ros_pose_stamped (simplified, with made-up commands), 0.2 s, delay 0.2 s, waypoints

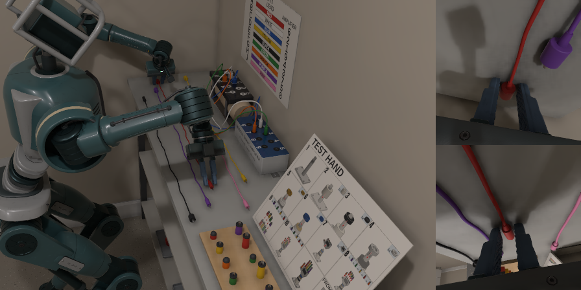R 430 -208 16, -4 -61 -79, 100 -7 1, 17. L 469 482 16, 4 50 -87, -100 5 -1, 23. Base. Camera -38 -1301 951, 34 76 -56, 93 -38 5
right_pose: {position: {x: 0.4303, y: -0.2080, z: 0.0157}, orientation: {x: 0.694, y: 0.643, z: -0.235, w: 0.222}}
right_gripper: {position: 0.0174}
left_pose: {position: {x: 0.4689, y: 0.4815, z: 0.0156}, orientation: {x: -0.666, y: 0.700, z: 0.173, w: 0.192}}
left_gripper: {position: 0.0233}
base: {forward: 0.0000, left: 0.0000, turn_left: 0.000}

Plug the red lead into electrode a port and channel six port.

right_pose: {position: {x: 0.4303, y: -0.2079, z: 0.0147}, orientation: {x: 0.694, y: 0.644, z: -0.235, w: 0.221}}
right_gripper: {position: 0.0004}
left_pose: {position: {x: 0.4691, y: 0.4816, z: 0.0141}, orientation: {x: -0.663, y: 0.704, z: 0.167, w: 0.190}}
left_gripper: {position: 0.0003}
base: {forward: -0.0001, left: 0.0003, turn_left: 0.000}
